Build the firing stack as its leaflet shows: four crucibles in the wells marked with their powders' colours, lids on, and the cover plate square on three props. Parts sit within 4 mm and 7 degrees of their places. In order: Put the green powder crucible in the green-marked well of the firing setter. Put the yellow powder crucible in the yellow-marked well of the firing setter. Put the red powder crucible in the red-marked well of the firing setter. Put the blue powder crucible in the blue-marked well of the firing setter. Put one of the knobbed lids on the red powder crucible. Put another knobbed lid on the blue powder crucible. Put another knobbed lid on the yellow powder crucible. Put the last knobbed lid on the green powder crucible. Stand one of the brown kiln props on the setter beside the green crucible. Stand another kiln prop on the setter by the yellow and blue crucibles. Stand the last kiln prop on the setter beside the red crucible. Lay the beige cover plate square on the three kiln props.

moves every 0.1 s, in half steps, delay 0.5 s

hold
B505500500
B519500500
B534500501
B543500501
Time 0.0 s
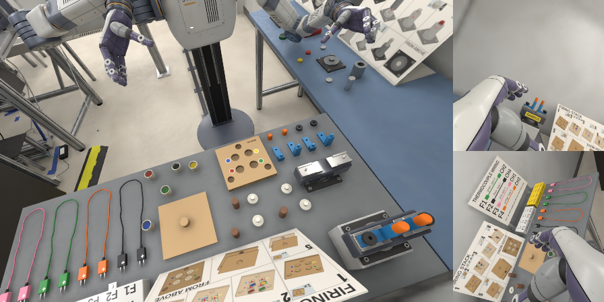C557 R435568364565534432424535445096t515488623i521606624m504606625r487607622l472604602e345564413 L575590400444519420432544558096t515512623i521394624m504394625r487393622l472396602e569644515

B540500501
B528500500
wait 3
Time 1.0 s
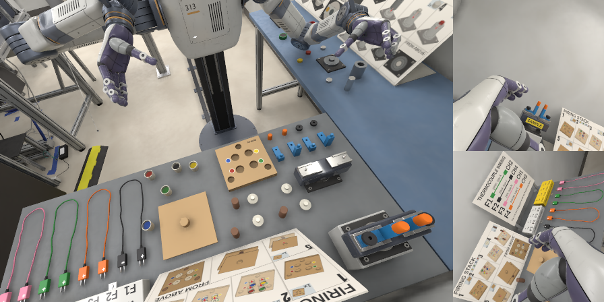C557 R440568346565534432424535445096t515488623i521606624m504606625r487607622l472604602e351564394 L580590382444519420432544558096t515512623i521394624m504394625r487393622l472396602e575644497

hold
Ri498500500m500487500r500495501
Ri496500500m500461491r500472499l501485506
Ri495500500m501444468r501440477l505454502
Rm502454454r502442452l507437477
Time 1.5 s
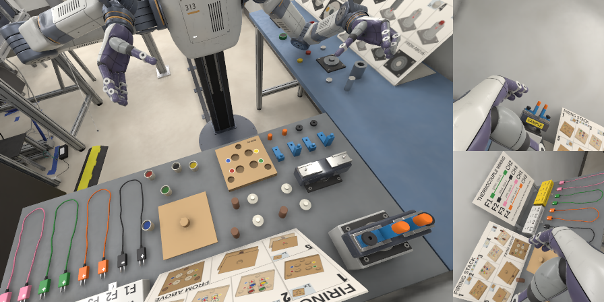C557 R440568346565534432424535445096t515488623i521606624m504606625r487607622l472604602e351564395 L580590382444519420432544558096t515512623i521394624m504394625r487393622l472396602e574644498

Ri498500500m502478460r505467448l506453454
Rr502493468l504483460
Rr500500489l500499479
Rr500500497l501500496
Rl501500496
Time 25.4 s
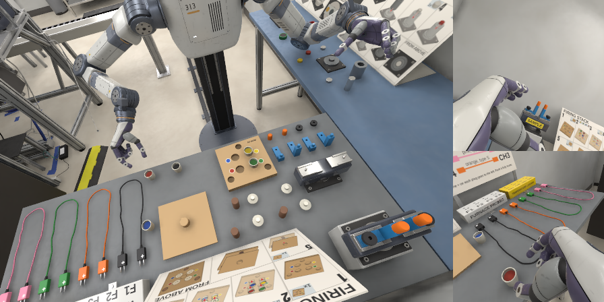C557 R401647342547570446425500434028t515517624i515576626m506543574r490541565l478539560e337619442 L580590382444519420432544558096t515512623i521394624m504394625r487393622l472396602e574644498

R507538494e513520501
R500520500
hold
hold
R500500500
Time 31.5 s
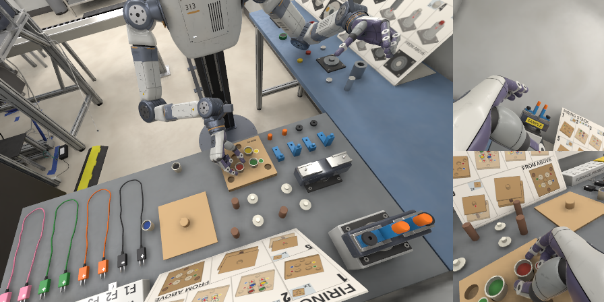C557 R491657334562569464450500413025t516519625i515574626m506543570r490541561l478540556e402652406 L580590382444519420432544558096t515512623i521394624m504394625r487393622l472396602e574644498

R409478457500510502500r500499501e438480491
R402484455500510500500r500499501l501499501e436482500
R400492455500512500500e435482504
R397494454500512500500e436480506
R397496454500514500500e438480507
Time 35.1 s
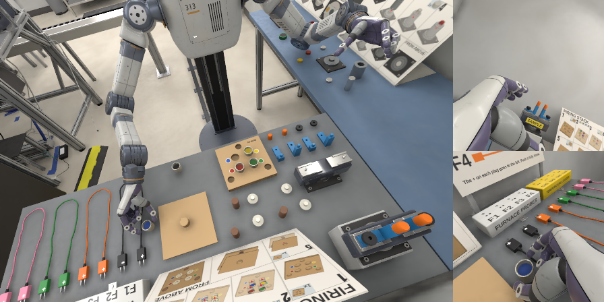C557 R417659288547569446425500434028t515517624i515577625m506544574r490540566l479539559e372638403 L580590382444519420432544558096t515512623i521394624m504394625r487393622l472396602e575644498

Rt500502500i500498500m500500497r500500498l500500498
Rt500504499i500496499r500500497
R500498500i500496499m500500497l500500497
R505486503m500500497r500500497e493492496
R513470509500498500500t500503500l500501498
R534464527500496500500m500500498r500501498
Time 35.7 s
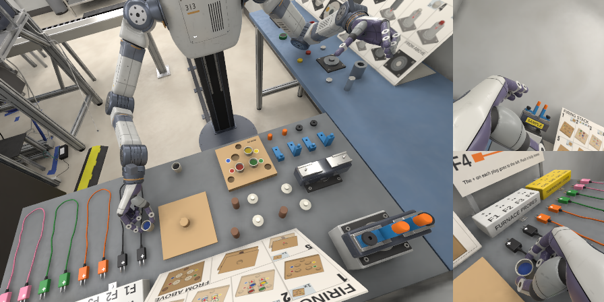C557 R417659288547569446425500434017t515525624i515569625m506544574r490540566l479539559e372638403 L580590382444519420432544558096t515512623i521394624m504394625r487393622l472396602e575644498

R557468547500492500500
R576478565500490500500
R584486571500488500500e512516514
R588492571500488500500e515516511
R588494571500486500500e518518508
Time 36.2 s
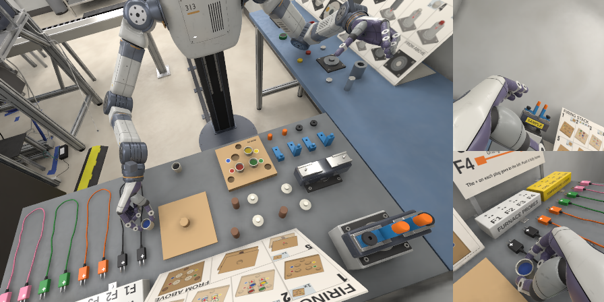C557 R418655289548569446425500433015t515526624i515568625m507544569r490540561l478540556e371637402 L580590382444519420431544558096t515512623i521394624m504394625r487393622l472396602e575645498

R588498571502486500500e523522509
R588496571502486500500e527522508
R589496572500486500500e531522507
R589498572500484500500e533522508
R589500572500484500500e537522507
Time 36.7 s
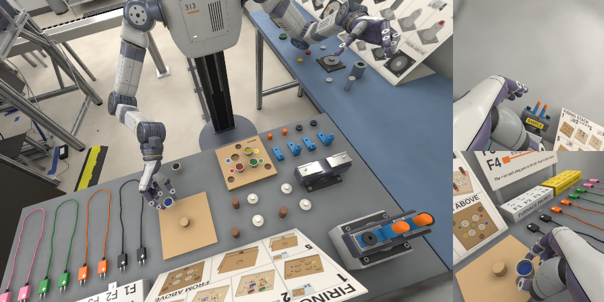C557 R437651305552569450431499427015t515526624i515568625m507544568r490541561l478540555e373640405 L580590382444519420432544558096t515512623i521394624m504394625r487393622l472396602e574644498

R586500571500486500500e543522506
R586500571500486500500e547524505
R586500569500488500500e551522506
R581502566500488500500e551520506
R570504557500490500500e547518507
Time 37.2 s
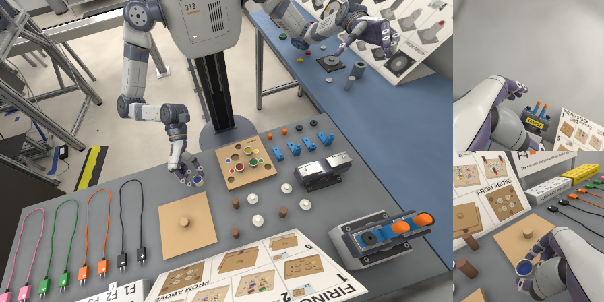C557 R459650323558570457441500419015t515526624i515568625m507544568r490541561l478540555e380646407 L580590382444519420432544558096t515512623i521394624m504394625r487393622l472396602e575644498

R555508546e537514509
R541510533502496500500
R523508519
R510504508
hold
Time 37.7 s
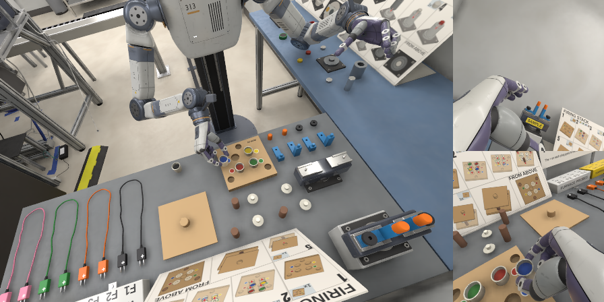C557 R480650340562570463450499414015t515526624i515568625m507544568r490541561l478540555e391651408 L580590382444519420431544558096t515512623i521394624m504394625r487393622l472396602e575644498

hold
hold
R500502500
R500506502
R500510502
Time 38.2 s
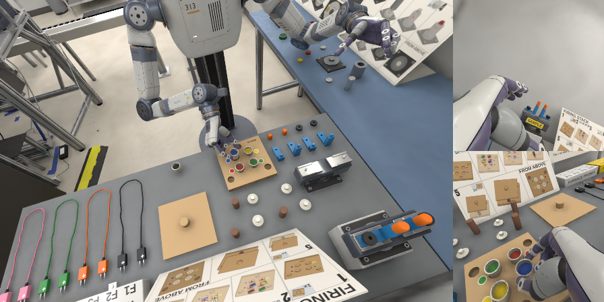C557 R487652346563570465452500412015t515526624i515568625m507544568r490541561l478540555e398653410 L580590382444519420432544558096t515512623i521394624m504394625r487393622l472396602e574644498

R500514500
R500516500
R500518500
R500514500
R500510500
hold
R500502500
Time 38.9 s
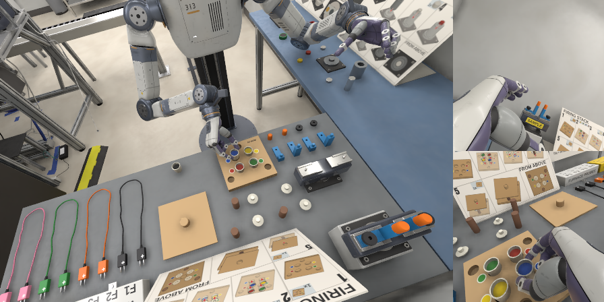C557 R488653347563570465452500412015t515526624i515568625m507544568r490541561l478540555e398654411 L580590382444519420432544558096t515512623i521394624m504394625r487393622l472396602e574644498

hold
hold
R500500500500502500500t500502500i500498500
R500500500500504500500t500499500i500499500
Rt500498500i500502500
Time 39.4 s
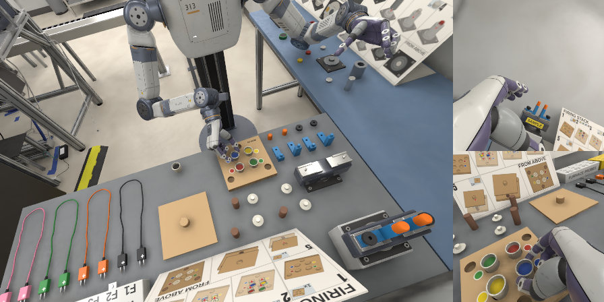C557 R488657347563570465452500412015t515526624i515568625m507544568r490541561l478540555e397654412 L580590382444519420432544558096t515512623i521394624m504394625r487393622l472396602e574644498

Rt500496500i500504500
Rt500496500i500505500
Rt500496500m500500502r500500502l500500501
Rt500497500m500500504r500499503l500500502
R502488500i500501500m500500504
R503472497500498500500m500500503r500500502l500500502
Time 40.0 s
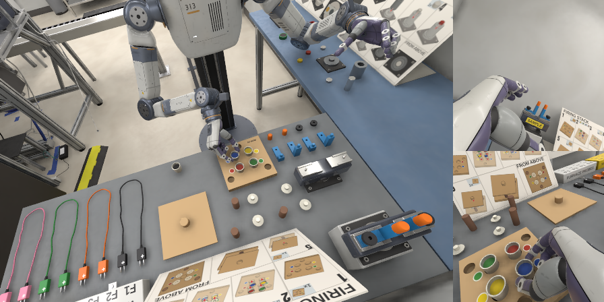C557 R488657347562570464450500413017t515524624i515569625m507544568r490541561l478540555e398655413 L580590382444519420432544558096t515512623i521394624m504394625r487393622l472396602e574644498

R516460483500494498500m500500502r500500502e515488471
R538462463499490496500e528482456
R558474442497484497500l500500501e539476449
R571488430497480497500m500500501r499500501l501499501e543472450
R574496426499478496500l501499501e542470454
